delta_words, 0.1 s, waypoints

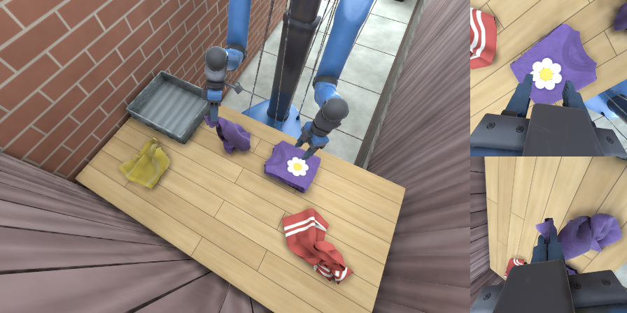R -106 725 502, -12 89 -44, -3 44 90, 6. L 240 779 376, -23 96 -17, -28 10 95, 50. Base. Camera 977, -3 91 41, 100 3 0

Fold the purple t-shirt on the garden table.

R up 49 away 5 tipnear 9 cw 3 open 2 L left 9 down 10 away 24 tipnear 1 cw 10 tipright 2 B500500500
